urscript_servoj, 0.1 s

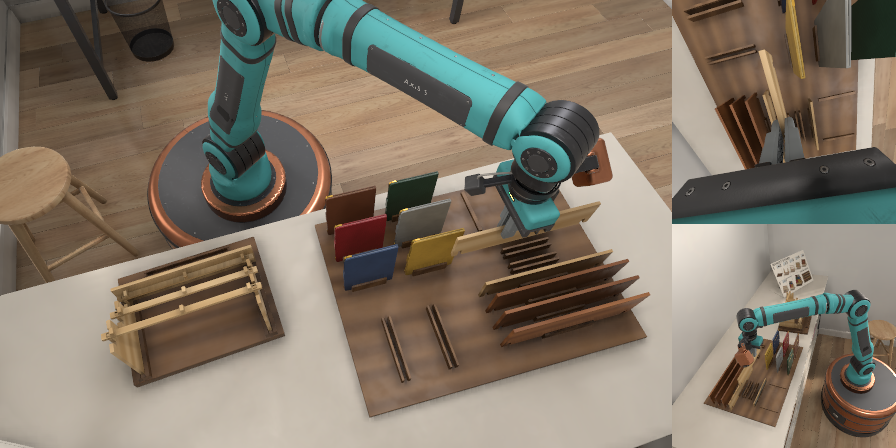R joints -22 15 75 0 89 -55, 758 287 195, 0 0 -100, -98 22 0, 5. Base. Camera 998 -154 930, -45 23 -86, 47 88 -1
servoj([-0.3898, 0.2674, 1.3101, 0.0003, 1.5576, -0.9589])
rq_move(244)
set_base([0.000, 0.000, 0.0000])

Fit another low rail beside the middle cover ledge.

servoj([-0.3189, 0.1926, 1.3634, -0.0016, 1.5809, -1.0363])
rq_move(255)
